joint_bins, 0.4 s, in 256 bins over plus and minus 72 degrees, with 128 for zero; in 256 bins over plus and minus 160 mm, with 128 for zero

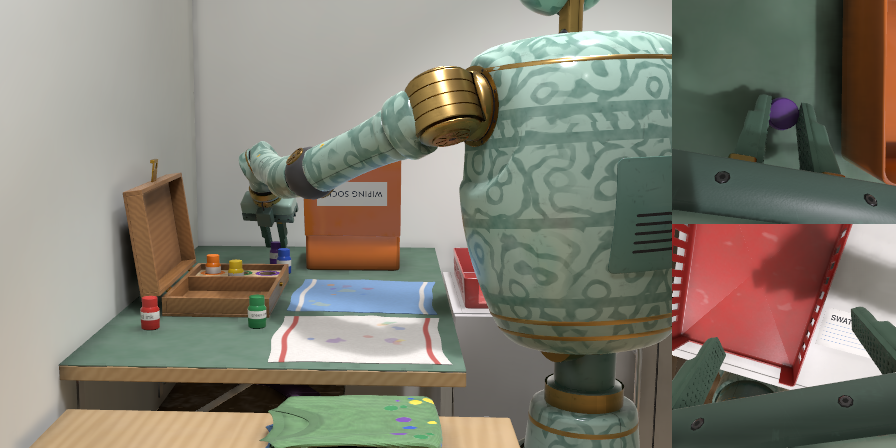R joints 60 63 -49 134 113 -123 105, 402 -275 155, 25 0 -97, -1 -100 0, 110. L joints 69 21 -41 42 84 -78 -13, 708 248 54, 40 -32 -86, -65 -76 -2, 23. Torso joints 341. Base. Camera -1119 1012 399, 88 -44 -15, -45 -90 0

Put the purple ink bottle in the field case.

128 128 128 128 128 128 128 255 121 141 130 155 134 117 143 1 128 128 128 128
